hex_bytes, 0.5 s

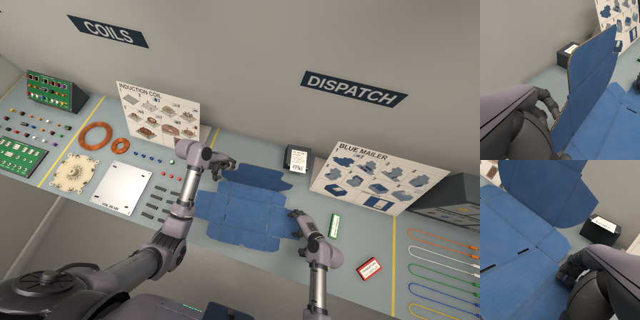R 245 908 32, -26 97 3, -7 -5 100, 64, tips 15 7 124, 24 86 125, 5 85 125, -14 86 122, -36 86 109. L -64 770 232, 17 85 -50, -67 -27 -69, 30, tips 16 -16 108, 24 -78 110, 5 -44 75, -11 -40 66, -27 -38 60. Base. Camera 1788, 0 93 36, 100 0 0

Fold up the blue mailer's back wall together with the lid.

8008008008008008007FA8008008008008008008008008008008008008008008009EABC39908687F8904B45800800800800800800800800800800800800800800800800800800
